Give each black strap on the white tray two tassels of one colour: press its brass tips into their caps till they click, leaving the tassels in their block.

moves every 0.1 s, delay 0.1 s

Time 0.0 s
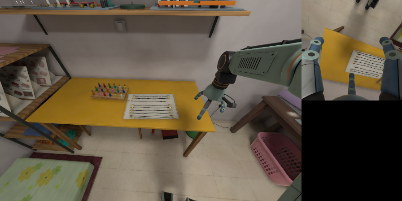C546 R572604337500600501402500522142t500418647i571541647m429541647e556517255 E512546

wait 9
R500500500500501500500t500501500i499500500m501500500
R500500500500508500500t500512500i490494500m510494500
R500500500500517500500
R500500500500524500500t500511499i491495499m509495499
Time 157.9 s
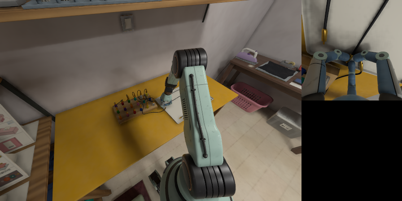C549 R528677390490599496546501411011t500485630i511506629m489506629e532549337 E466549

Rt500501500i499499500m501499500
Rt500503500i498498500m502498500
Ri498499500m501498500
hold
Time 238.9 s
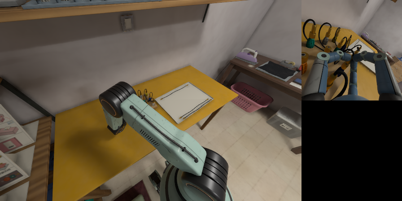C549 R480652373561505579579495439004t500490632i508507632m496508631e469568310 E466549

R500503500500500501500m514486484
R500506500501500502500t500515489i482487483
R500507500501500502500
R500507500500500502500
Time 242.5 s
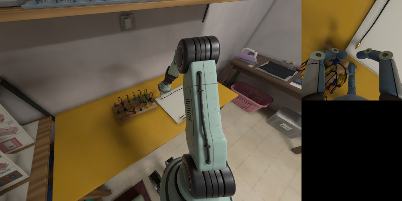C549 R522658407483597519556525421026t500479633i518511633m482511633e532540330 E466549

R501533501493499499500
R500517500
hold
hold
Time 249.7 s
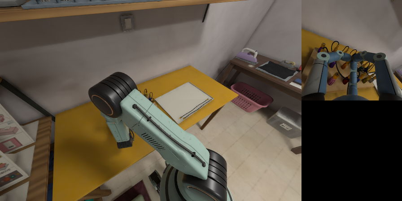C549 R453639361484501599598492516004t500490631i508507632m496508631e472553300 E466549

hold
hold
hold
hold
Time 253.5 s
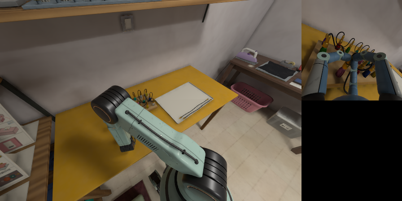C549 R453654360484499599599497516004t500490632i509506632m497508631e465568304 E466549

hold
Ri482488483m514487484
R500501500t500513492i485490486m510488487
R500499500t500503496i495495493m500494494
Rt500492500i506502499m489501500
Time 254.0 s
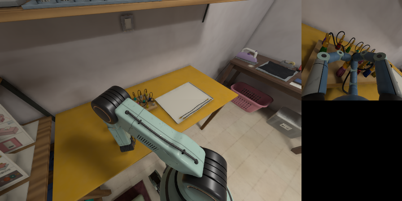C549 R453654360484499599599497516004t500490632i509507632m497508631e465568304 E466549

R500499500t500489501i510504501m486503501
Rt500489502i511505502m485505502
Rt500494501i506503502m491502502
Rt500499500m496500501
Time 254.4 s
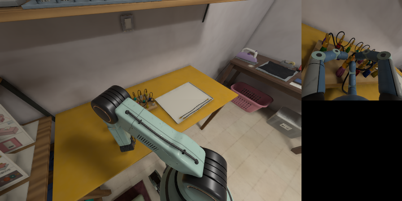C549 R453653360484499599599497516025t500478632i518510632m483511632e466567304 E466549

Rt500501500m500499501
hold
R500497499m501500500
R501486496
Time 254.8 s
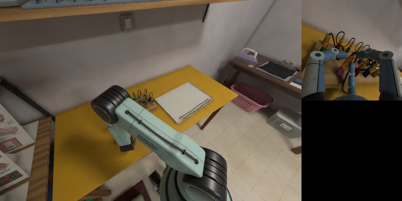C549 R453653360484499599599497516027t500479633i519511633m482511633e466567304 E466549

R501472493
R502458491499500499500
R505450491497498497500
R513453497489493489500
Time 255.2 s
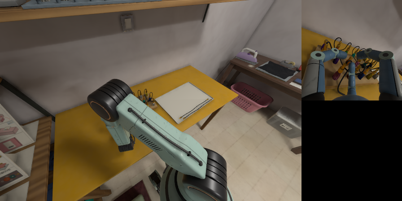C549 R453642358483500599599497517027t500479633i519511633m482511633e470556300 E466549

R522462506482489480500
R524475516481486474500
R521487524484484471500
R522493521486481470500
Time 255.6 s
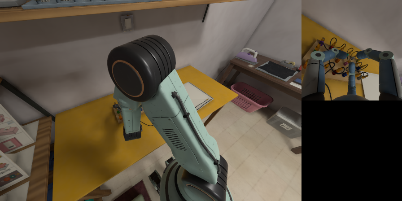C549 R460626360473527592591477534027t500479633i518511633m482511633e497525294 E466549

R528497512488479469500
R534499501489478469500
R537501493489477469500
R538503486490476469500
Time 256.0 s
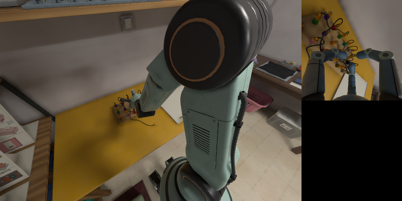C549 R472625365467557575558449564026t500479633i518511633m482511633e521514286 E466549

R539505482490475470500
R536507482489475472500
R532509485488476473500
R525512493487477476500
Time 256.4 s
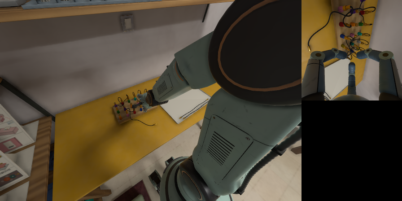C549 R489628357473580553504446584026t500479633i518511633m482511633e530509276 E466549

R519515500487477477500
R514518503486478479500
R511521503485477479500
R508525502484477481500
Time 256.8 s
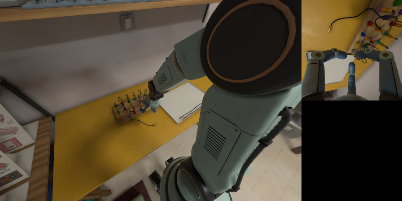C549 R500635355492596526453473584026t500479633i518511633m482511633e527512286 E466549

R506528502485480483500
R504527501490487489500
R501522500496495495500
R500512499499499499500
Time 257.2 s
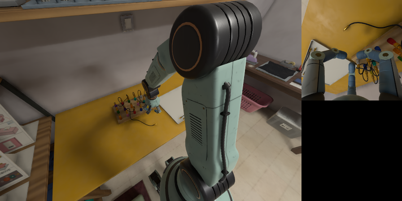C549 R502646355507599509431499572026t500479633i518511633m482511633e521518297 E466549

R500503500
hold
R500500500
R500501498500501500500
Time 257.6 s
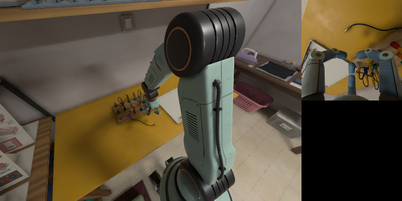C549 R502649355508599508430500571026t500479633i518511633m482511633e520519300 E466549

R502504490500503500500
R503509481500507500500
R503521478500515500500
R503533481501521500500
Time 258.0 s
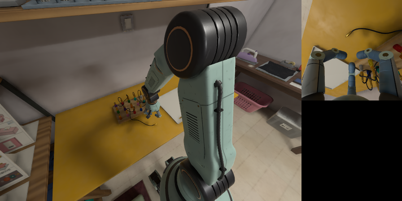C549 R503654348509599507439500580026t500479633i518511633m482511633e519520300 E466549

R502540487500521500500
R501539492499518500500
R501532496500510500500
R500524498500504501500
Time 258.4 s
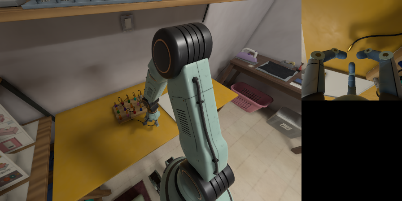C549 R504670344511599504461500592026t500479633i518511633m482511633e513528310 E466549

R500513499
hold
hold
hold
R500504500500498500500t500501500i498499499m502498499
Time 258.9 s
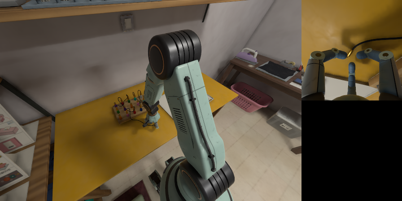C549 R504673344510599504462500593026t500479633i518511633m482511633e511530313 E466549

R501509499501497500500t500506497i491495495m509495495
R501511499t500502499i497498498m503498498
R500510500t500507496i491495494m509495494
R500508501t500500501i500500501m500500501
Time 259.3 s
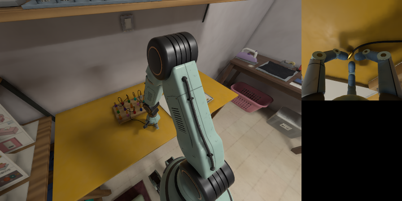C549 R504677344510599505460499592016t500482631i513508630m487508630e510532315 E466549

R500505500t500505498i493496497m507496497
Rt500499502i501501503m499501503
Rt500503499i497498499m503498499
Ri499499500m500499501
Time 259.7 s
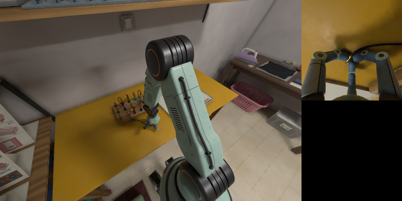C549 R504679344510599505460499592010t500484631i510506630m491506629e509534316 E466549

Rt500501500i500499501m499499501
Rt500502500i499499501m500498501
R500501500t500505498i495497497m504496497
R500502500t500508496i491495493m508494493
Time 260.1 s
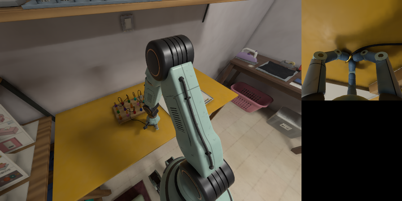C549 R504679344510599505460499592010t500485631i510506631m490506630e510534316 E466549

Rm508493493
R500501501t500509496i492494494m507492494
R500501501
R500502500t500510494i493492494m507491494
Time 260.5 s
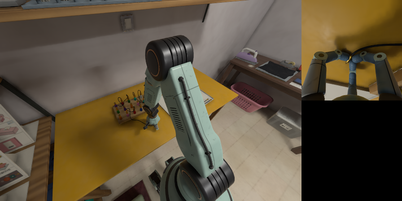C549 R504679344510599505460499592006t500486631i507506629m494507629e509534317 E466549

Rt500511493i491491492m508490492
Rt500512492i490490490m509489490
hold
Rm509488491
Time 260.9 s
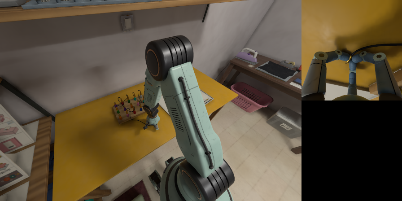C549 R504679344510599505460499592005t500486631i506506630m494507629e509534317 E466549

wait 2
R500500500t500506497i495495496m505494496
Rt500501500i499500500m500500499
Rt500498500i502501500m498501500
Rt500497500
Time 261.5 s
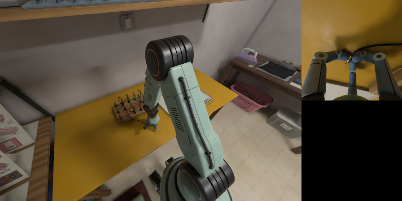C549 R504679344510599505460499592005t500486631i507506630m494507630e509534317 E466549

Rt500498500
hold
hold
R500499500
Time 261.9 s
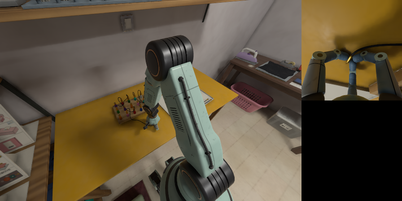C549 R504679344510599505460499592009t500483631i508507630m493508629e509534317 E466549

R500498500499499499500
R501497500499498499500i502501500m497501500
R501498499499498500500t500501501i504501502m495501502
Rt500500501i505501502m495501502
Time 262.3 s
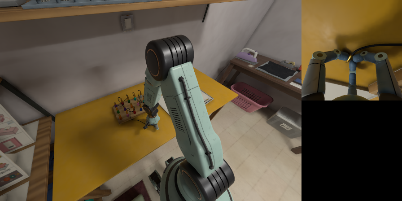C549 R505678344511599504458500591011t500483631i509507630m491508629e510534316 E466549

R500500500500499500500t500500501m496500502
Rm497500502
hold
R500501500i501500501
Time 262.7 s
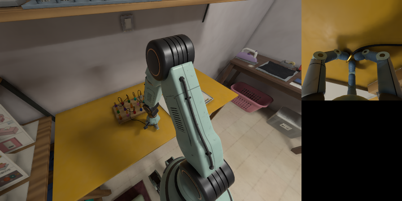C549 R505678344510599504457501590016t500484632i513508632m486508632e510534316 E466549

R499502499
R499502499501499500500
hold
R500501500
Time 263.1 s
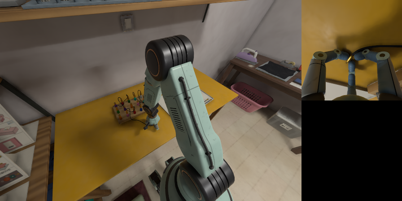C549 R504679343510599505456500590016t500484632i513508632m486508633e509534316 E466549

hold
Ri502500501
Rt500505500i497498501m504497500
hold
Ri497498501m504497500
Rt500499500i496498501m500500499
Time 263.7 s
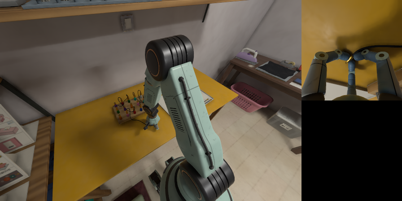C549 R504679344510599505456500590011t500486633i512507632m488507633e509534316 E466549

R500502500t500503498i497498498m504497497
Rt500504497i496497497m506497496
hold
Rt500504498
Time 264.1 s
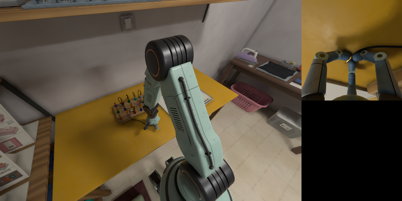C549 R504679343510599505456500590008t500487632i509506631m491507632e509534316 E466549

R500502500m503496497
Rt500505498i497497498m503496497
Ri496497498m504495497
R501502501t500505497i495496497m504495496
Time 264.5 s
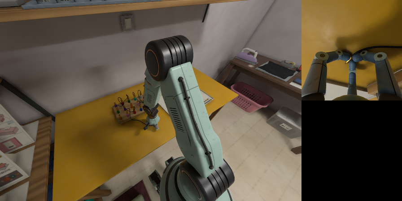C549 R504679343510599505456500590007t500487632i509506631m492507631e509534316 E466549

Rt500506497i495496496m505495495
Ri494495496m506494495
hold
Rt500507496i493494495m506493494
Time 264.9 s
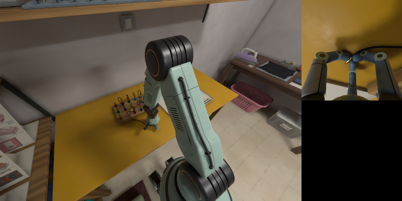C549 R504679343510599505456500590006t500488631i508506631m493507631e509534317 E466549

hold
Rt500508496i491494494m507493493
Rt500509495i491493493m508492492
R500494501
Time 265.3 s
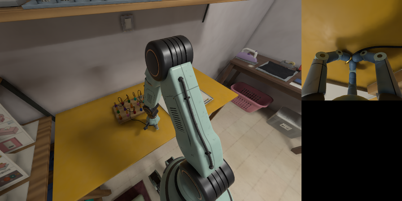C549 R504679343510599505456500590005t500488631i508506631m494507631e509534317 E466549

R501484501t500510494i490492492m509491491
R501472501502500501500i489492491
R501462500505501502500t500509495i490493493m508492492
R501453499508501504500
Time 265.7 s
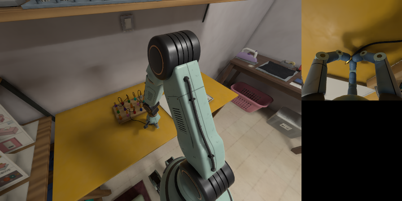C549 R505670344509599508457497590005t500488631i508506631m494507631e514526307 E466549

R501447499511501506500t500510494i490492491m509491491
R500445501513502508500t500511493i488491490m511490489
R498446504514503510500t500513492i487490488m512489487
R495448511515505511500i486490487m513489486
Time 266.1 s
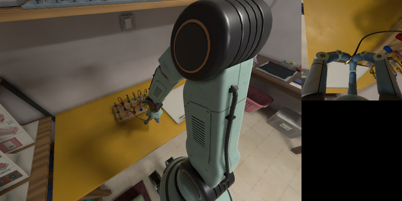C549 R504647344499597525460477589004t500488631i508506631m495507631e527512283 E466549

R492450518516506512500
R488452523517506514500t500512493i487491489m511490489
R486452524517506516500t500509495i490492492m508491492
R483454524516508519500t500510494i489492491m509491491
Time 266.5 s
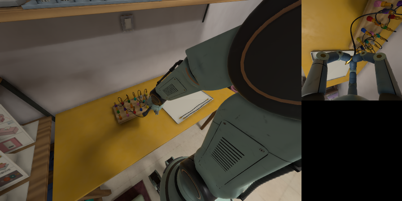C549 R500624353484586549475449582004t500489632i508507631m495507631e535508266 E466549

R479456526516509524500t500511493i488491489m511489489
R476462529515510528500t500513492i486490488m512489487
R474471529512511532500t500513491i485489487m513488486
R471482531508511536500
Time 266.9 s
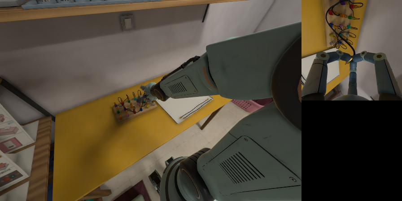C549 R491607364467566567504430571004t500489632i508507631m495507632e537508262 E466549

R470493534506510537500
R471509535502509537500
R474528533499509537500
R479544528497509537500
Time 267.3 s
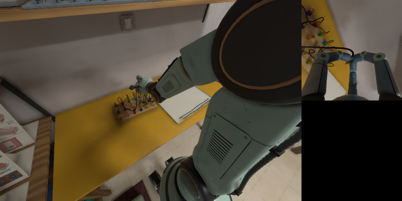C549 R477604380449534579557444561004t500489632i507507631m495507632e525514289 E466549

R485555520495508535500
R490558512495506531500
R495557506496505524500
R498548502497503515500
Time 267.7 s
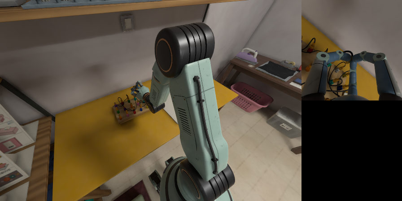C549 R471626388447514583582483555004t500489632i507506631m495507632e511535319 E466549

R499537500
R500523499t500510494i490492491m509491490
R500510499m509491491
hold
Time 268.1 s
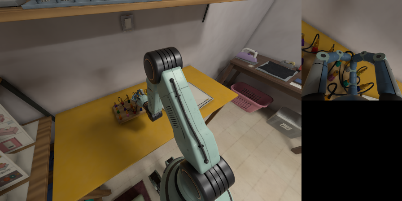C549 R471639389447511584584491554004t500489632i507507631m495507632e507546327 E466549

hold
R500501500
hold
hold
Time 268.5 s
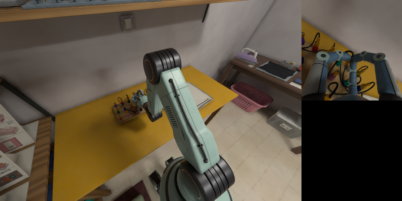C549 R470639389447511584584491554004t500489632i507507631m495507632e507546327 E466549

hold
hold
hold
R500501500501500500500
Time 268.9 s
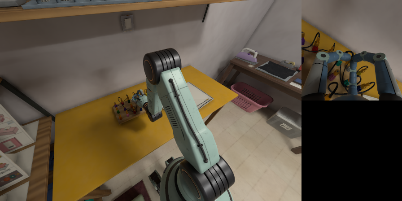C549 R470639389447511584584491554004t500489632i507507631m495507632e507546327 E466549

R499505500502500501500
R499511500504500502500
R499517499
R499519499
